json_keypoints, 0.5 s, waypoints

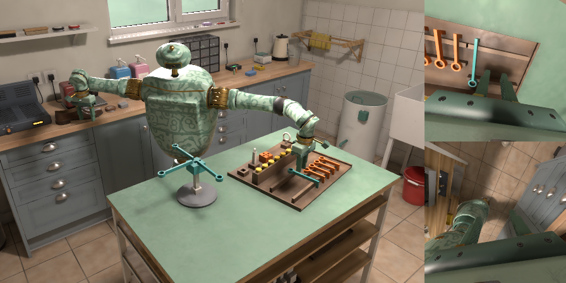R 336 -392 186, -2 0 -100, 1 -100 0, 60. L 386 677 120, 0 -1 -100, 89 -46 0, 24. Base. Camera 1688 721 904, -84 -28 -47, -31 95 -1
{"right": {"points": [337.9, -392.8, 305.5, 335.3, -352.3, 185.7, 336.5, -432.2, 185.3]}, "left": {"points": [386.2, 678.1, 239.6, 405.7, 667.3, 119.7, 366.7, 687.3, 119.5]}, "base": [0.0, 0.0, 0.000]}

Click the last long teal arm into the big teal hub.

{"right": {"points": [338.2, -392.7, 305.4, 335.5, -352.3, 185.6, 336.7, -432.2, 185.3]}, "left": {"points": [353.0, 748.5, 200.3, 373.5, 739.4, 80.4, 334.1, 758.3, 80.2]}, "base": [0.1, 0.0, 0.000]}
